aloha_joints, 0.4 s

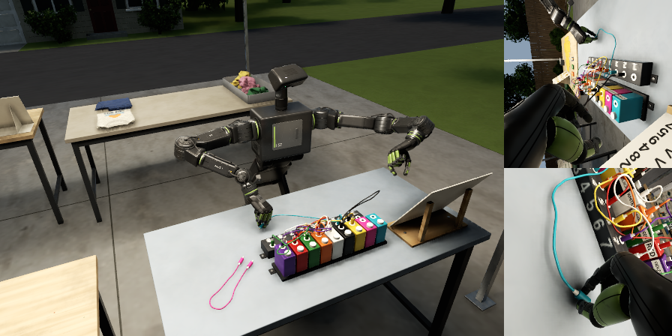R joints 105 73 -121 123 57 -42 22, 446 -274 18, 14 -19 -97, 78 63 -1, 1, tips 16 35 124, 17 57 126, 7 45 62, -10 43 56, -22 41 51. L joints 89 50 -65 65 124 -78 -113, 608 258 240, 65 -29 -70, 41 91 0, 13, tips 15 -27 124, 16 -66 126, 7 -44 74, -10 -40 66, -21 -39 59. Torso joints 362. Base. Camera 1524 -659 935, -83 27 -49, 33 94 -4
[1.553, 0.865, -1.133, 1.134, 2.167, -1.357, -1.969, 0.14, 0.015, -0.027, 0.124, 0.016, -0.066, 0.126, 0.007, -0.044, 0.074, -0.010, -0.040, 0.066, -0.021, -0.039, 0.059, 1.825, 1.269, -2.110, 2.153, 0.993, -0.727, 0.385, 0.01, 0.016, 0.035, 0.124, 0.017, 0.057, 0.126, 0.007, 0.045, 0.062, -0.010, 0.043, 0.056, -0.022, 0.041, 0.051, 0.362, 0.000, 0.000, 0.000]

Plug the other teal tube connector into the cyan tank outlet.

[1.553, 0.865, -1.133, 1.134, 2.167, -1.357, -1.969, 0.14, 0.015, -0.028, 0.124, 0.015, -0.067, 0.125, 0.007, -0.044, 0.074, -0.010, -0.040, 0.066, -0.021, -0.039, 0.060, 1.758, 1.225, -2.049, 2.231, 0.771, -0.956, 0.825, 0.00, 0.018, 0.050, 0.118, 0.019, 0.041, 0.120, 0.007, 0.045, 0.062, -0.010, 0.043, 0.056, -0.021, 0.041, 0.052, 0.362, 0.000, 0.000, 0.000]
